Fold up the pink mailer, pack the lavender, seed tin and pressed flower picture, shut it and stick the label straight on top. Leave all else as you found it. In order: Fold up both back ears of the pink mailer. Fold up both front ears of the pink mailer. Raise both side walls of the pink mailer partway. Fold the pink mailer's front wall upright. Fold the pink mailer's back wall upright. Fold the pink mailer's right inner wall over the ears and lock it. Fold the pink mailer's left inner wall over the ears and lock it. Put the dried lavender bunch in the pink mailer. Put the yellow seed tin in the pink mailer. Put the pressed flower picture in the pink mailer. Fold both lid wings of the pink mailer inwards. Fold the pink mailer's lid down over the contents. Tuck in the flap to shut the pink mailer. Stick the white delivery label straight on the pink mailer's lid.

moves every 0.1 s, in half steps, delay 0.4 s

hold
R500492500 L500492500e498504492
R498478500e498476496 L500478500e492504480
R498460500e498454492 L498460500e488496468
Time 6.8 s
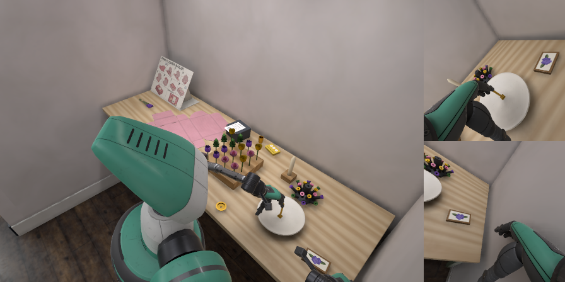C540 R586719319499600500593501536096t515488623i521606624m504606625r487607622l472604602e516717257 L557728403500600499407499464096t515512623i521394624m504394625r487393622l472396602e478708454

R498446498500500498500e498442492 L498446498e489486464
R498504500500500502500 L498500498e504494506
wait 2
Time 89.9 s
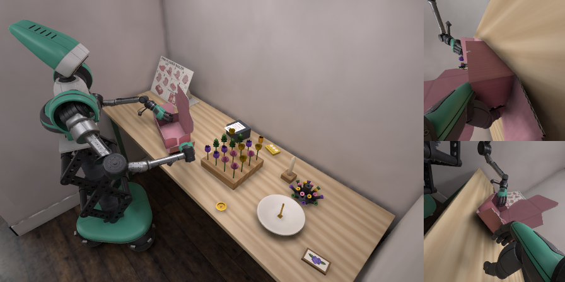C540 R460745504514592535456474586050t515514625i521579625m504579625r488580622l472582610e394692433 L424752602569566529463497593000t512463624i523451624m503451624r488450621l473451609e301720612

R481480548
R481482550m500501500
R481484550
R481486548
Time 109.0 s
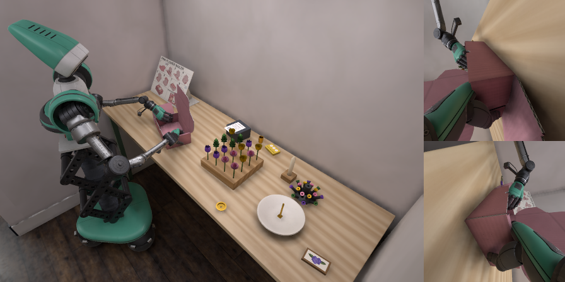C540 R447754546548580537453487587004t515534624i521553624m504554623r488555622l472557609e391703441 L424752601568566531462497592000t513463624i523451624m503451624r488451621l473451609e301720611

R500518502504496498500m500499499
R500522502t500520493i500495498
R500524500502498498500t500519493i500496498
R500526500t502518494i500495498m499500500l500499500
R500528502t502517494
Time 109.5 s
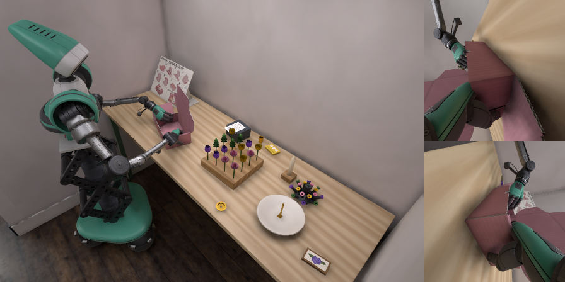C540 R447754546548580537453487588005t515534624i521553624m504555624r488555622l473557609e391703441 L424752601568566530462497592000t513463624i523451624m503451624r488451621l473451609e301720611

R500530502502496496500t502516495i500495498
Rm501500500l500498499
R500530502i499496498r500498499
R500530502502496498500
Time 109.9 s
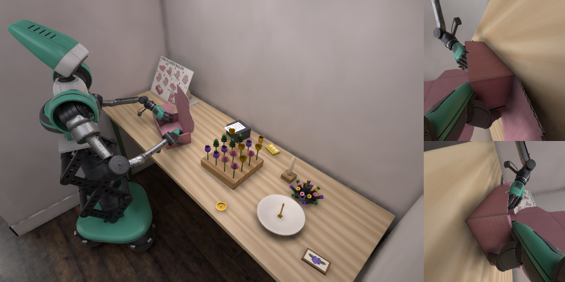C540 R447754546548580536454488588005t514534624i521554624m504555623r487555622l473557610e391703441 L424752601568566530462497592000t512463624i523451624m503451624r488451621l473451609e301720611

hold
Rt502515495
Rt502512497i500497499r500499500l500499500
R500530502502498496500t501504499i500499500
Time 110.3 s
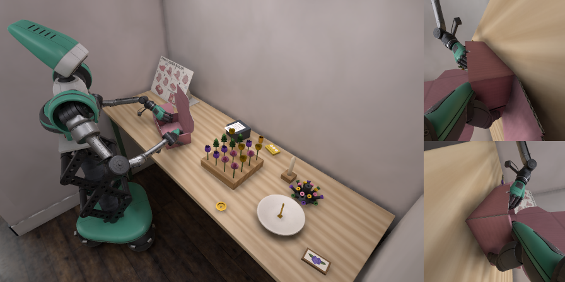C540 R447754546549580536454488588005t514534624i521554624m504556624r487555622l472556609e391703441 L424752601568566530462497592000t512463624i523451624m503451624r488451621l473451609e301720611

R500532502500500496500t500499500i500501500m500501500r500501500l500501500
Rt500499500i500501500m500502500r500501500
R500532502500500494500t500498500i500502500m500503500r500502500l500502500
R500532502498500494500t500498500i500503500m500503500r500503500l500503500
R500532502498500492500t501496500i500506501m500505501r500507500l500507500
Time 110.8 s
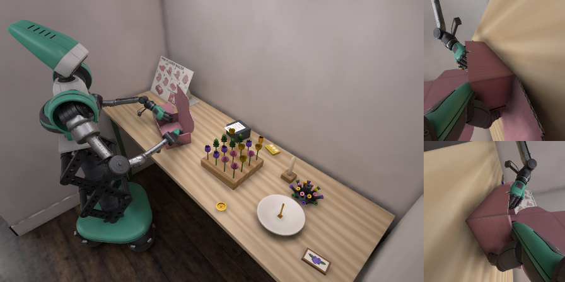C540 R447754546548580535454489588006t514534624i520554624m505556624r487555622l472557609e391703441 L424752601568566530462497592000t513463624i523451624m503451624r488451621l473451609e301720611

Ri500507501m500505501r500508500l500507500
Ri500506501m500505501l500507500
Ri500504500
Rt501500500
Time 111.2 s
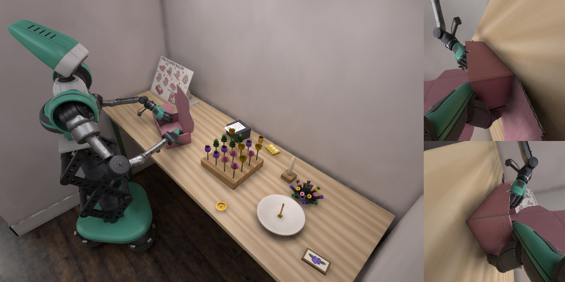C540 R447755546548581533456490589011t513531624i520556624m505558624r487557622l472559609e392703442 L424752601568566530462497592000t513463624i523451624m503451624r488451621l473451609e301720611

hold
Ri501501500m499501500 Lt504478492i497509496m501505498r500502499
R502526498500496494500 L504518506t501492498i499503499m500502499r500501500
R502524498500494494500 L504514504t500501500i500499500m500499500r500499500l500499500
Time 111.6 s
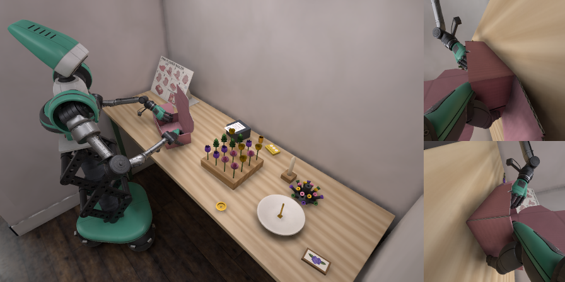C540 R447755547549581533456491589021t514528624i520564625m505564625r487565622l472567609e392703442 L424752602568566530462497592000t513463624i523451624m503451624r488451621l473451609e301720611

R502524500500492492500 L504512504t500501500i501499500
R502522500500492492500 L504510504500500498500t501501500i501498500m500498500r500498500l499498500
R502520500500492492500 L504508502t501501500i501497500m500497500r500497500l500497500
R502520500500494494500 L502502502500500500500t501504499i501493500m500492500r500492500l498493500
L500478500492500512500t502509499i500487500m500486500r500487500l500487500
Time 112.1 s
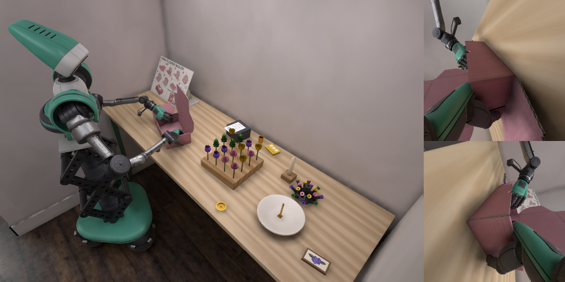C540 R447755547548581532455492589022t515528624i521565625m504565625r487565622l472567609e392703442 L424752602568567530462497592000t512465625i523451624m503450624r487450621l473451609e301720611

R502520498502496494500 L498450500484498524500t502513500i499483501m500483501r500483500l499483501
L498428502480498530500t501516500i499481501m500482501r500482500l500480501
Rt500501500 L496426504480500532500t501513501i498484501m500485501
L498426506478502532500t500507500i498490500r500490500l501487500e556478525
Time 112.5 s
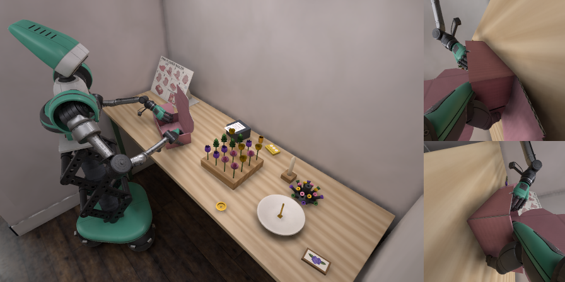C540 R447755547548581533451493587022t515528624i521565625m504565625r487565622l472567609e393703443 L424752602568567530462497592005t513467625i524447624m503446624r487446621l473447609e301720611

L498428510478504532500i498495500r500494500e560476523
L492430518476504532500
L486438528476504530500m501499500
L473458556480504520500
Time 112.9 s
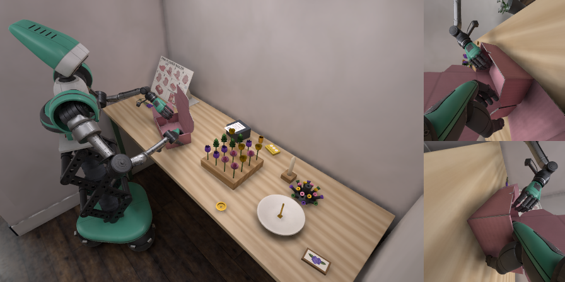C540 R447755547548581534450494586023t515528624i521565625m504565625r487565622l472567609e393702443 L422740601554582522461501592043t514483624i523426625m503425626r487426621l472426610e309717616

Rt499502500 L463478581484502512500
L457494599490502504500
L457500603492502500500
L459508603492502498500
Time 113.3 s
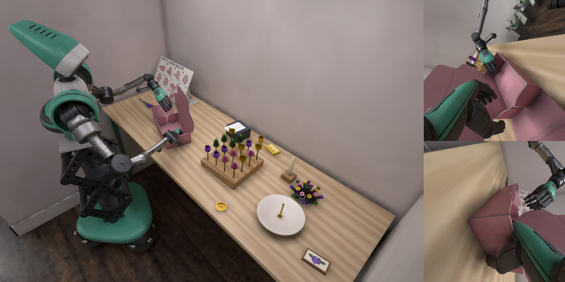C540 R447755547548581534450494586022t515528625i521565625m504565625r487565622l472567609e393703443 L419726604535593506463508593050t515485624i521421625m504421626r487420621l473418610e319712621

L461518599492502498500
L467544586490504496500
Rt500501499 L475572568488504496500
L487596538488504496500
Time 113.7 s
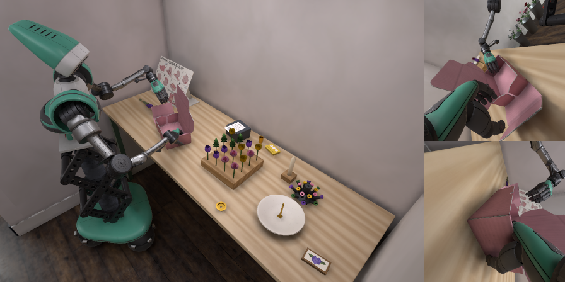C540 R447755547548581534450494586022t515528625i521565625m504565625r487565622l472567609e393703443 L410723622531595497465514593050t514486624i521421625m504420626r487420621l473418610e315707627

L498600514492502498500
L502568500
L504528500500500500500
hold
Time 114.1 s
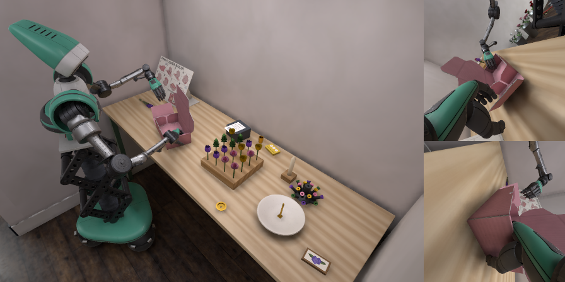C540 R447755547548581534450494586022t515528625i521565625m504565625r487565622l472567609e393703443 L403731640534593489468523592050t514486624i521421625m504420626r487420621l473418610e312706630

Rt500502500
L502500500
hold
L500500500
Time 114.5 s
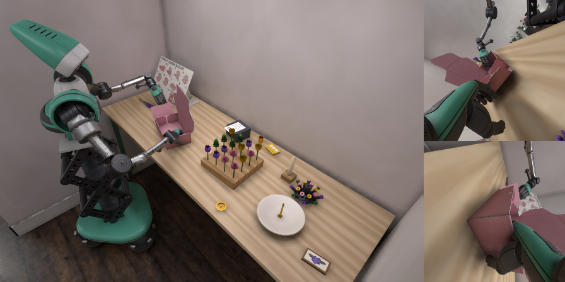C540 R447755547547581534450493586022t515528624i521565625m504565625r487565622l472567609e393703443 L402745641535592485469527591050t514486624i521421625m504420626r487420621l473418610e313708628

L500498500
hold
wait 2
L506494480
L513486460500498500500
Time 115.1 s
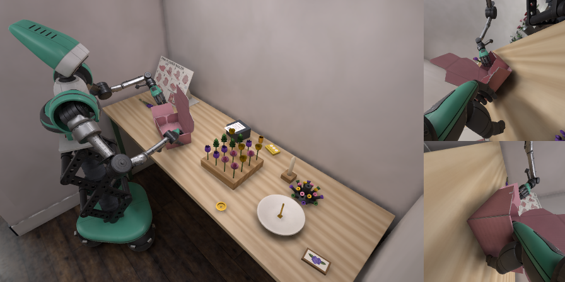C540 R447755547548581534450493586022t515528624i521565625m504565625r487565622l472567609e393703443 L402745641535592485469527591050t514486624i521421625m504420626r487420621l473418610e313708628

L519480452
L521476456500498500500
L523478456
L525478456
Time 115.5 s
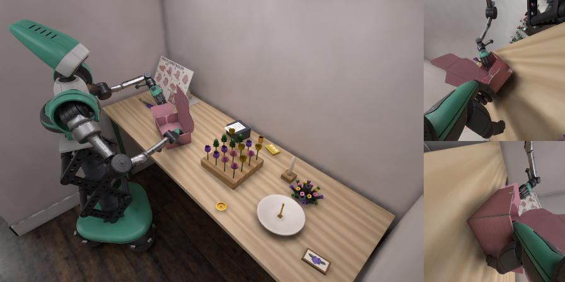C540 R447755547548581534450493586022t515528624i521565625m504565625r487565622l472567609e393703443 L402744639535592485469527591050t514486624i521421625m504420626r487420621l473418610e312708627

L525480454m499500499
L525480454
L523484454
L525486454
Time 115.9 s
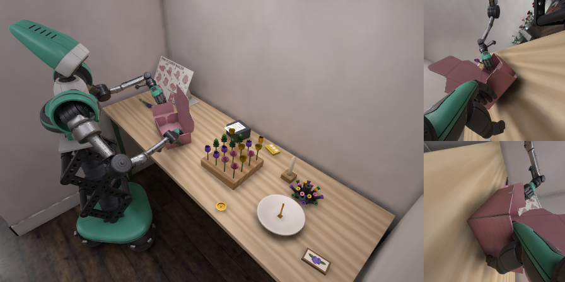C540 R447755547548581534450493586022t515528624i521565625m504565625r487565622l472567609e393703443 L406739630535592486468526591050t514486624i521421625m504420626r487420621l473418610e311710625

L525492454498500500500t501500500
L527494454496502498500
L527496452494502498500m500499501
L527498452494502498500i500498500
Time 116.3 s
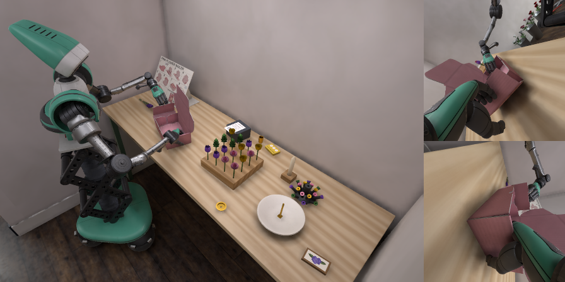C540 R447755547548581534450493586022t515528624i521565625m504565625r487565622l472567609e393703443 L410735621535592486468527591050t514486624i521421625m503421625r487420621l473418610e313712623

L525502452492502496500i500497500
L525506452490504494500
L525512454488504492500
L527518460488504492500i500497501
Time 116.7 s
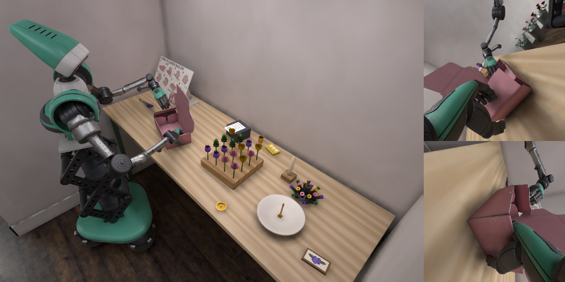C540 R447755547548581534450493586022t515528624i521565625m504565625r487565622l472567609e393703443 L414733611536592483469529590049t515486624i521423625m503420625r487420621l473418610e316713621

L527528464490504492500
L524536470492502490500
L514534478504500488500
L506528488514498486500
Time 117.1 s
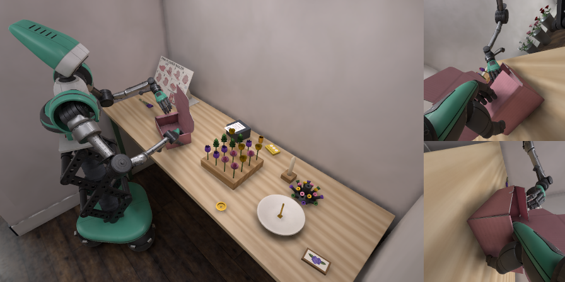C540 R447755547548581534450493586022t515528624i521565625m504565625r487565622l472567609e393703443 L419734601540588475473537589050t515486624i521421625m503420626r487420621l473418610e318715616

Rt501502499 L502522494522496486500t500499500i500501499
L500524494520494486500
L502516496514496492500t500498500i501501499
Rt500502500 Li501501500
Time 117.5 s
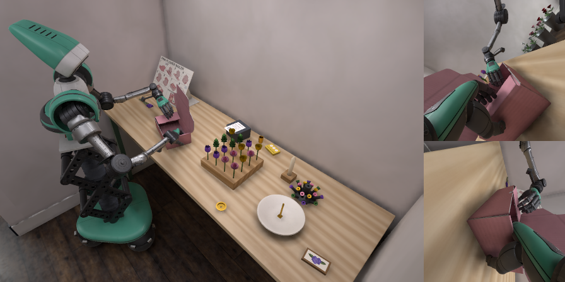C540 R447755547547581534450493586022t515528624i521565625m504565625r487565622l472567609e393703443 L423740596546585473477541588053t515487624i521419626m503420626r487420621l473418610e320718612

Lt501497500
Li500502500
Lt500496500
L502504500502500500500t500499500i500500501m501503500r500503500l499501500
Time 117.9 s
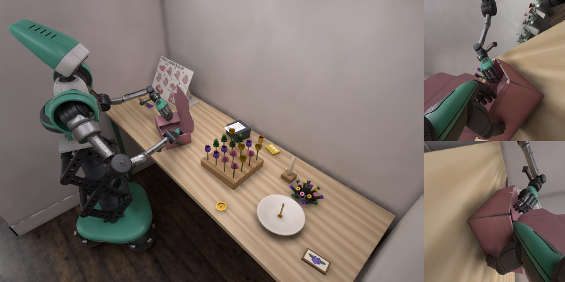C540 R447755547548581534450493586022t515528624i521565625m504565625r487565622l472567609e393703443 L423743595553583484477532592053t515487624i521419625m503420626r487420621l473418610e315720610

L502508502506498498500m501505500r500505500l499503500
L502512504512494498500m500505500e488506492
L502514506516492498500m500505500r500505500l500503500
L502514506516492496500m500505500r500505500l500504500
L500516508516492496500i500500499m500505500
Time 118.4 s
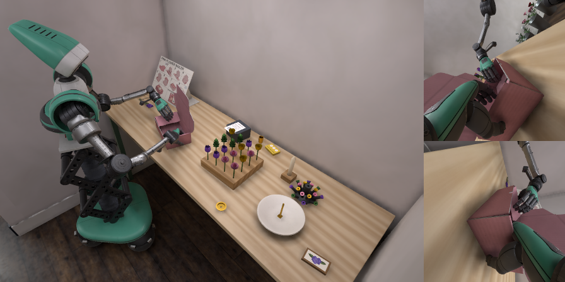C540 R447755547548581534450493586022t515528624i521565625m504565625r487565622l472567609e393703443 L423743595554583485477531592052t515487624i521420625m504422626r487422621l473419610e314720610

Rt500502500 L500516508514494496500t501492499i500504499m500502499r500501500l500504500
L500520508510496498500
L502524510
L502528512t500495500i500505500m500504500r500502500l500503500
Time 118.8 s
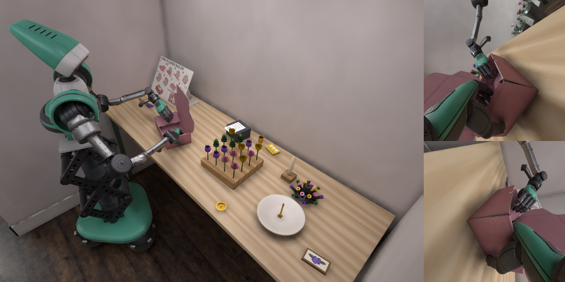C540 R447755547548581534450493586022t515528624i521565625m504565625r487565622l472567609e393703443 L422745597556583496473523594048t515487624i521419626m504428626r487428621l472423610e312721609

L502528512t500496500m500504500r500503500
L502528510t500495500i500505500m500505500l500503500
L502528508t500494499i500505499m500506499r500503500l500503500
L502522508t500493499i500506499m500507499r500503500l500503500
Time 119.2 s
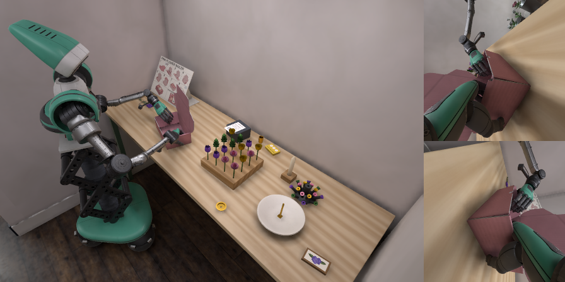C540 R447755547548581534450494586022t515528625i521565625m504565625r487565622l472567609e393703443 L422749598558582503471518594039t516479623i521422625m504428625r487428621l472426610e309721608

Lt500493499i500506500m501507499r500503500l500503500
R500520500 Lt500494499i500506500m501507499
Lt500493498i500507499m501508498r500502500l500502500
Rt500501499 Lt501491498i500508499m500508499r500503500l500503500
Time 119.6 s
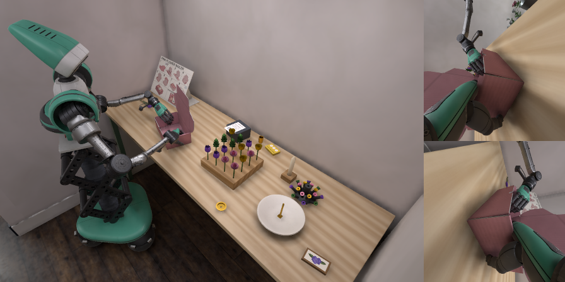C540 R447755547548581534450494586021t515529625i521565625m504565625r487565622l472567609e393703443 L422752599558582502471518594030t516473623i521426625m504430625r487432621l472430610e309722608

Lt501490498m500508499r500503500
Lt501489497i500508498m500508498l500503500
L502518506502502500500t501487496i500508498m500509497r500503500l500503500
L504516504504502500500t501485496i499509498r500503500
